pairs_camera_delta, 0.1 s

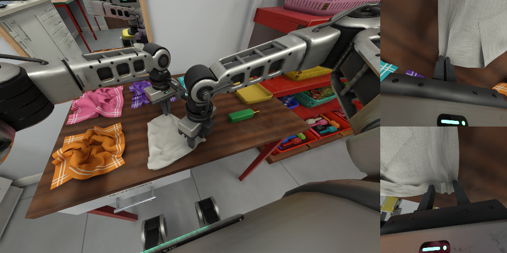R 21 45 425, 0 64 77, 64 -59 49, 42. L -94 -60 513, 0 64 77, -78 48 -40, 2. Base. Head -17 50. Camera 1099, 0 -64 -77

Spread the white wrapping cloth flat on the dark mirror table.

R: position x=+1 y=+3 z=+3 rotation rx=-0.4 ry=+0.1 rz=+0.0 grip=-1 | L: position x=+0 y=+1 z=+2 rotation rx=-0.2 ry=-0.1 rz=+0.0 grip=-2 | base forward=+0 left=+0 turn_left=+0.0
